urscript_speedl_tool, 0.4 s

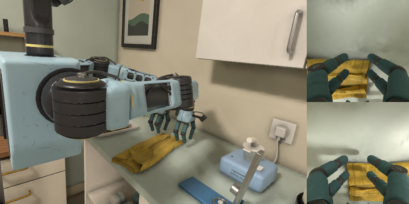R 167 367 831, 2 100 1, -61 2 -79, 36, tips 18 -26 131, 19 26 131, -19 26 131, -19 -26 131. L 56 366 918, 0 100 0, 62 0 78, 36, tips 18 26 131, 19 -26 131, -19 -26 131, -19 26 131. Base. Camera 1288, 2 25 97, 100 -8 0

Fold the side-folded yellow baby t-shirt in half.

speedl(in_tool([-0.001, 0.002, 0.010, 0.00, 0.00, 0.00]), a=5) # right
rq_move(174) # right
set_thumb([0.000, 0.000, 0.000]) # right
set_index([0.000, 0.000, 0.000]) # right
set_middle([0.000, 0.000, 0.000]) # right
set_ring([0.000, 0.000, 0.000]) # right
speedl(in_tool([0.000, 0.000, 0.009, 0.00, 0.00, 0.00]), a=5) # left
rq_move(174) # left
set_thumb([0.000, 0.000, 0.000]) # left
set_index([0.000, 0.000, 0.000]) # left
set_middle([0.000, 0.000, 0.000]) # left
set_ring([0.000, 0.000, 0.000]) # left
set_base([0.000, 0.000, 0.000])
